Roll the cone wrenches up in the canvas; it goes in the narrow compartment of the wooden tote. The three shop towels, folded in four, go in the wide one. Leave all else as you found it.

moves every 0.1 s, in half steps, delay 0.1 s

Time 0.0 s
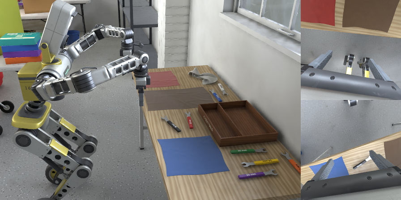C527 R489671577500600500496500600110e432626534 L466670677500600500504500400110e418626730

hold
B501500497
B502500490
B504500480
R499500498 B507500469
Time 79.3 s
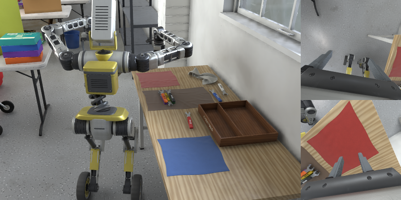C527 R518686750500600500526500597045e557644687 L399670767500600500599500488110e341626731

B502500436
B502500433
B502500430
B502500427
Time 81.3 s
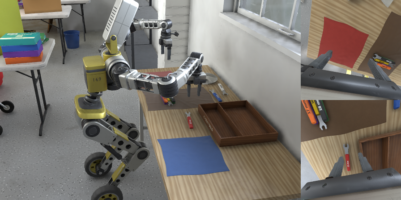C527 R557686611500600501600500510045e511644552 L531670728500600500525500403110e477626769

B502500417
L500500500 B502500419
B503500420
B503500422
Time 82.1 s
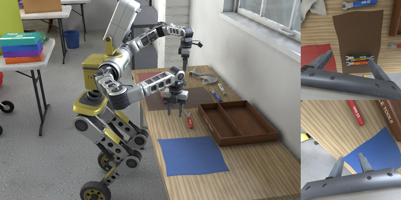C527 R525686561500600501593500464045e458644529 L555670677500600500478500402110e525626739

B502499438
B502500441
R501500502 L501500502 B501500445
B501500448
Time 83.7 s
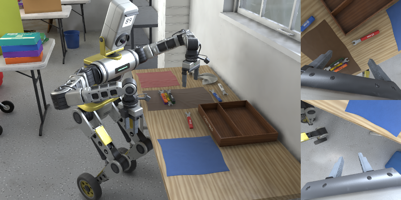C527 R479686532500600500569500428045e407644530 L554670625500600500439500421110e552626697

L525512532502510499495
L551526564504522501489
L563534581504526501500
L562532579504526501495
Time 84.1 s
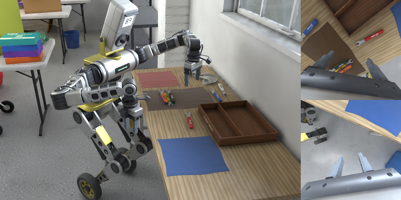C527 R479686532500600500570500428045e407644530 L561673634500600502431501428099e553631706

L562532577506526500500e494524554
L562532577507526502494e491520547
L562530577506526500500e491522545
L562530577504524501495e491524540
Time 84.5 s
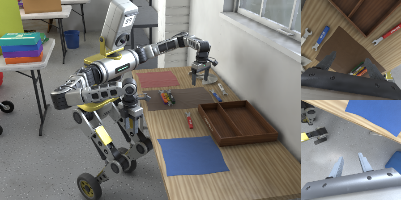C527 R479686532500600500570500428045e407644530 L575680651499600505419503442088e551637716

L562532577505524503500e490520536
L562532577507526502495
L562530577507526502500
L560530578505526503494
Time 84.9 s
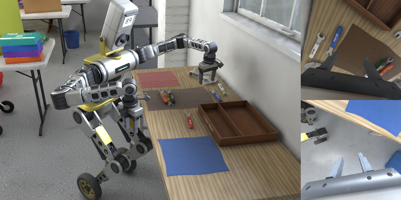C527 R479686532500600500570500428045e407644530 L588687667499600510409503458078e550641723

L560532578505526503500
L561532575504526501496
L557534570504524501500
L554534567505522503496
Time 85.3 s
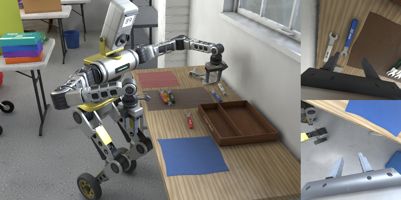C527 R479686532500600500570500428045e407644530 L601694684499599513403502476068e549644726

L549536562505520503500e503504495
L545536557505520503496
L544536555504520501500
L541536550503518501500
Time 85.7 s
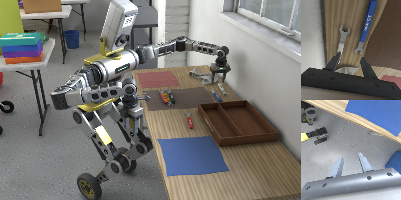C527 R479686532500600500570500428045e407644530 L611701697499599516400501491060e550646724

L526522532503510501500
hold
hold
hold
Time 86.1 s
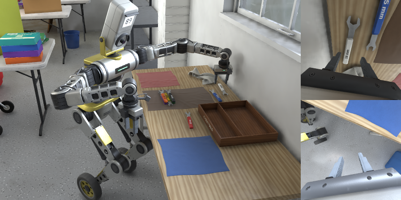C527 R479686532500600500570500428045e407644530 L616705702499598518400500497060e551647722

L502520499500498500500
L504540499500496500500
L504542499
L504530499
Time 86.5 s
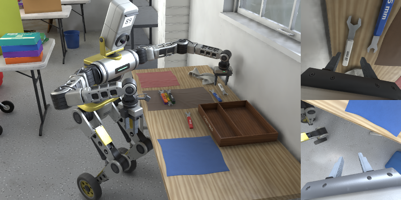C527 R479686532500600500570500428045e407644530 L616711702499598518400500495060e551649721

L502522499
L500518500
hold
L500502500
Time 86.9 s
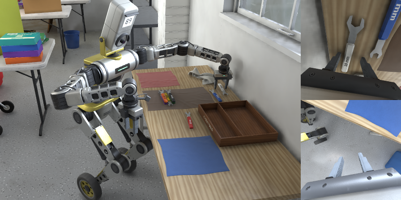C527 R479686532500600500570500428045e407644530 L617715702499598518400500495060e552651721

L500500500500500500488
hold
hold
hold
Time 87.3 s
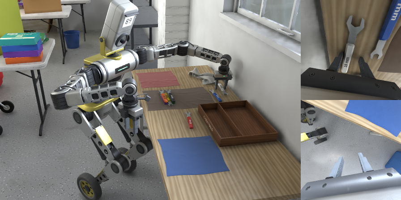C527 R479686532500600500570500428045e407644530 L617715702499598518400500495048e552651721

L500500500500500500488
hold
L500500500500500500488
hold
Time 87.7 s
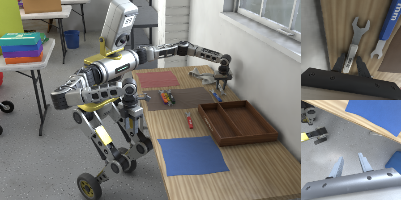C527 R479686532500600500570500428045e407644530 L617715702499598518400500495025e552651721

L500500500500500500476
hold
hold
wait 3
L487468498
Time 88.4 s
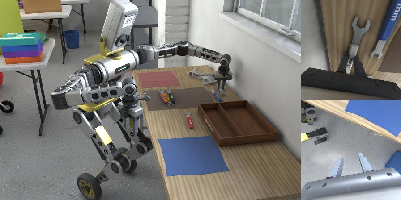C527 R479686532500600500570500428045e407644530 L617715702499598518400500495021e552651721

L474438496
L462428491e478476538
L454440487500498500500e480480536
L437460478e478490538
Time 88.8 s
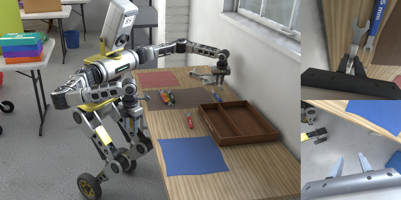C527 R479686532500600500570500428045e407644530 L611704701500598518400501495021e548647728

L421478468499496503500e473502542
L409488461501496502500e476506537
L405490458501496502500e480506529
L404492459500496500500e482506524
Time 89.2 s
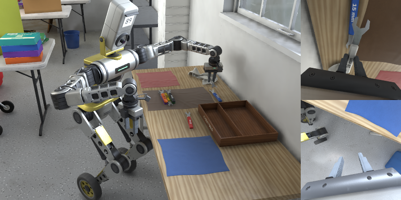C527 R479686532500600500570500428045e407644530 L593699694499598518400501493021e543647736

L404494459499496503500
L404494459499496503500
L404494459499496503500
L404496459501496502500
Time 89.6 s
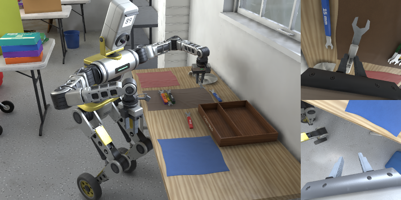C527 R479686532500600500570500428045e407644530 L573697685499598517400501490021e540648740

L406498460501496502500
L408504459501496502500
L410508461499496503500
L413512462499496503500e514486483
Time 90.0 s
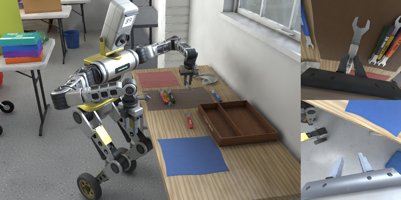C527 R479686532500600500570500428045e407644530 L553697677498598518401501487021e541648738

L414516464499496503500
L414516466500496500500
L417516467
L433520473499498503500
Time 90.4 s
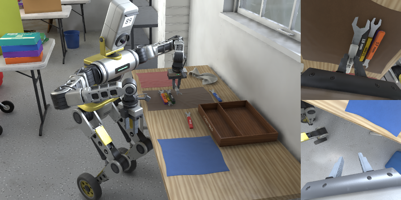C527 R479686532500600500570500428045e407644530 L535700670498598517401501485021e546644730

L452524479499498503500
L474528489
L492528494
L499518498
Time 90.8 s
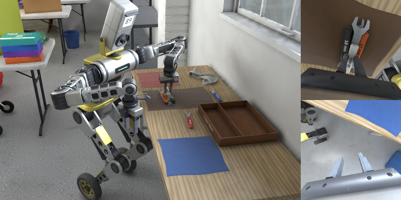C527 R479686532500600500570500428045e407644530 L526706666497598517401500484021e549645725

L500506500
hold
hold
L502504499
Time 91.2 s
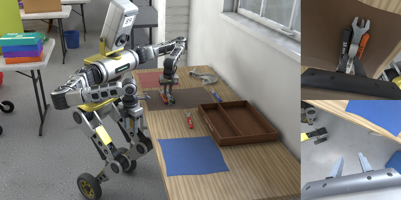C527 R479686532500600500570500428045e407644530 L526707666497599517401500484021e549645725

L502506499
L499508498
L499508498
hold
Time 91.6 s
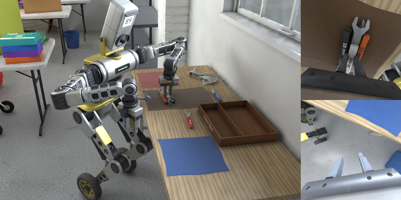C527 R479686532500600500570500428045e407644530 L526709666497599517401500484021e549646725

L500502500500500500510
L500500500500500500507
hold
hold
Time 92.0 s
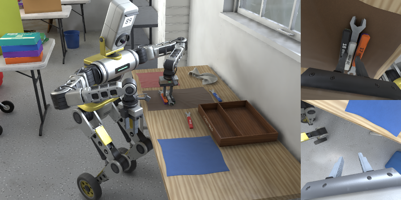C527 R479686532500600500570500428045e407644530 L526709666497599517401500484028e549646725

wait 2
L509474501
L521454502500500500503
L553460502500498500500
L583478506
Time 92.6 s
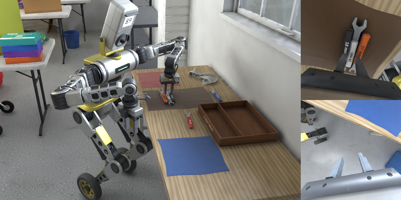C527 R479686532500600500570500428045e407644530 L530703666497599517401500484031e548645728

L601488509e489500518
L604490510500500500505e493496511
L603492508
L601494509
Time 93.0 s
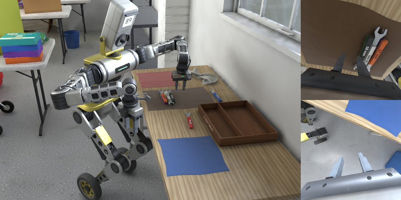C527 R479686532500600500570500428045e407644530 L551700668496599517402499483036e546645730

L597498508501500497500
L592504505501500497503
L587510505
L583514506
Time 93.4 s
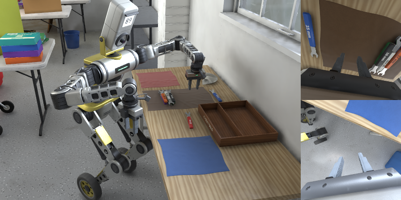C527 R479686532500600500570500428045e407644530 L571700669496598517402499483039e548645727

L581516506
L579518505499498498504
L579518505e515496466
L579518505
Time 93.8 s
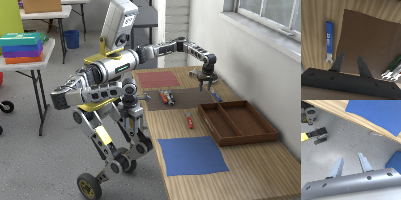C527 R479686532500600500570500428045e407644530 L588704671496598517402500482043e551645721

L579516505
L573518505
L547512502
L516504499500500500503
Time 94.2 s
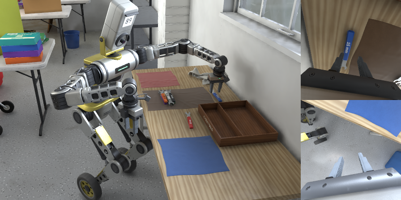C527 R479686532500600500570500428045e407644530 L604707672496598517402500482043e554646712

hold
hold
hold
hold
L501518502500500500491
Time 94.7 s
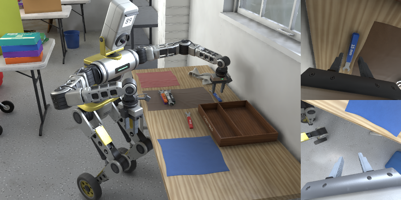C527 R479686532500600500570500428045e407644530 L605707672496598517402500482046e554646712

L499534504
L499532504
L501522502
L500516500
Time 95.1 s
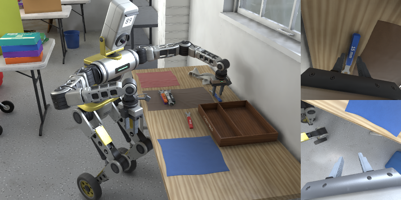C527 R479686532500600500570500428045e407644530 L605713672496598517402499482037e555648712

L500514500
L500510500
hold
hold
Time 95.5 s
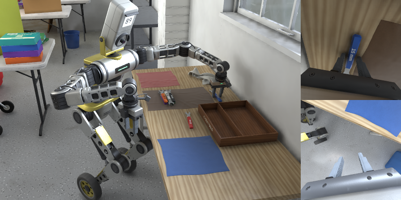C527 R479686532500600500570500428045e407644530 L605716673496598517402499482037e555649712

L499498498499500498464
hold
L500500500500500500500
hold
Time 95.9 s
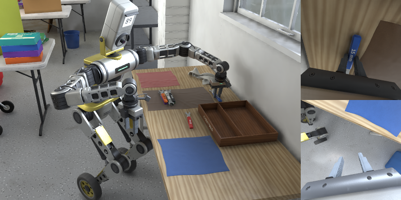C527 R479686532500600500570500428045e407644530 L605715672497599517402500482020e555649712

hold
hold
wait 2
L500466500
L498434501
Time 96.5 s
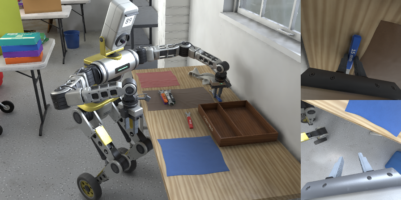C527 R479686532500600500570500428045e407644530 L605713672497599517402500482020e555648712

L489424499e496468508
L476438497
L446460496
L420482493
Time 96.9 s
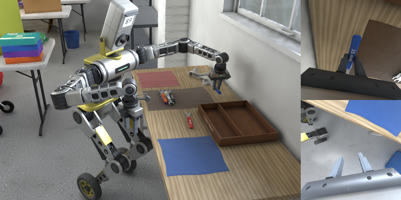C527 R479686532500600500570500428045e407644530 L599700672497599517402500482020e553643717

L403494492
L396500490
L396502490501502502500
L396502490
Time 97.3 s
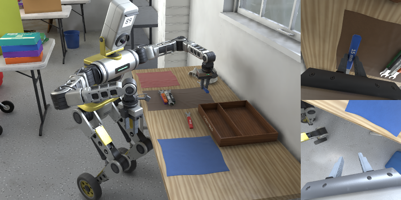C527 R479686532500600500570500428045e407644530 L578700670498598517402501482020e549644726

L396502490e487500525
L399502491e490496516
L401504491
L403508490
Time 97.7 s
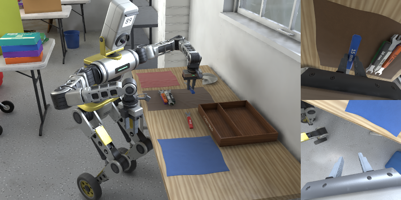C527 R479686532500600500570500428045e407644530 L557700668498598517401501483020e546644730

L407508491
L410508492
L418512492
L433516493
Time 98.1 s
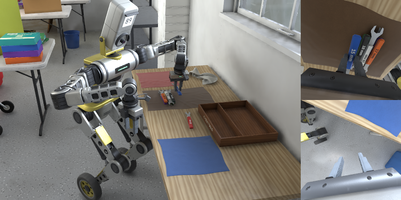C527 R479686532500600500570500428045e407644530 L538702666497598517402501483020e547645729

L459524496
L485530498500502500500
L498528501
L500520500
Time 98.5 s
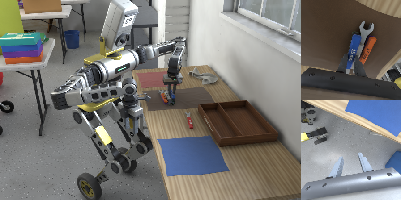C527 R479686532500600500570500428045e407644530 L532708666497598518401500484020e548646727

L500512500
L500504500500500500510
L500500500500500500507
hold
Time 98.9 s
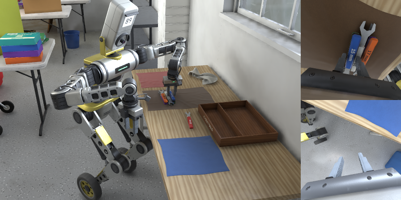C527 R479686532500600500570500428045e407644530 L532709666497598517401500484030e549646727

hold
hold
hold
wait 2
L502478499498498501500
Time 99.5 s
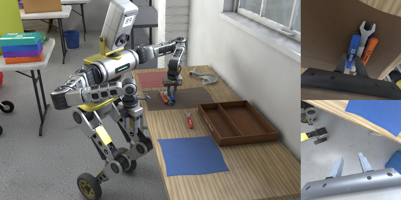C527 R479686532500600500570500428045e407644530 L532709666498598517401500484027e549646727

L502456499498496501503e494482506
L504452499495486497500e490480514
L507462496492474494503
L509470495492466494500
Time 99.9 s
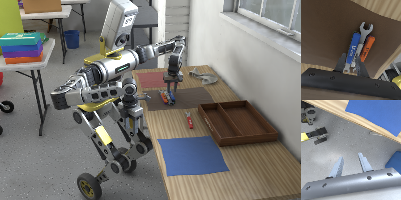C527 R479686532500600500570500428045e407644530 L533701666498599514403501476033e547643729

L511470495490466495504
L511470495488466495500
L511470495488464495503
L511472495491464497500
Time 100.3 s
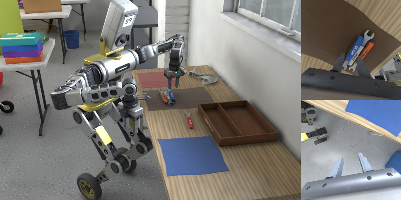C527 R479686532500600500570500428045e407644530 L535695665499600506412502452040e544643733

L511472495491468497500
L505482496493480498500
hold
hold
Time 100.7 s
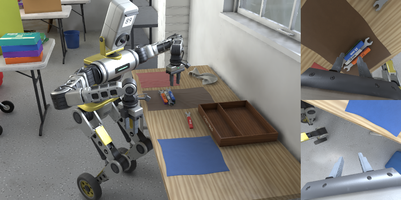C527 R479686532500600500570500428045e407644530 L537690664500600500423500436040e543643735

hold
B500500502
B500500508
B500500518
B500500528
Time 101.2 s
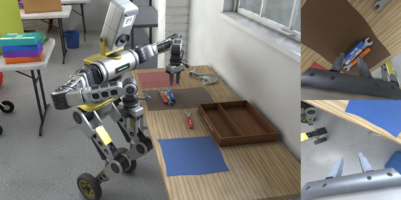C527 R481686533500600500571500429045e410644529 L537690665500600500424500435040e541643738

R503500501 L501500502 B500500538
B500500546
B500500554
B500500561
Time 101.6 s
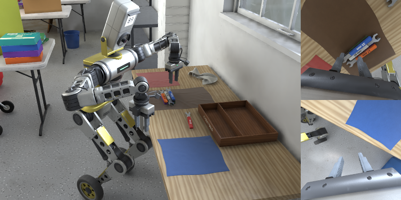C527 R495686539500600500579500438045e428644527 L535690677500600500432500427040e529643751

B500500568
B500500573
L499500503500498500500 B500500577
R501500502 B500500579
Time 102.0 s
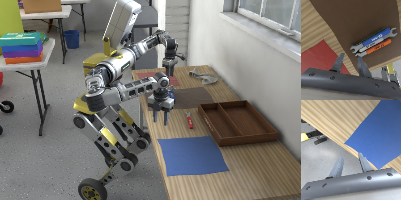C527 R518686553500600501590500456045e455644527 L528690696500600500449500414040e506644768

L500500500 B500500581
B500500582
B500500582
B500500580
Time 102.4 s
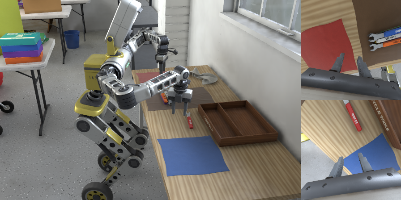C527 R541686575500600501598500479045e486644535 L516690717500600500472500404040e477644781

B500500577
B500500572
B500500567
B500500561
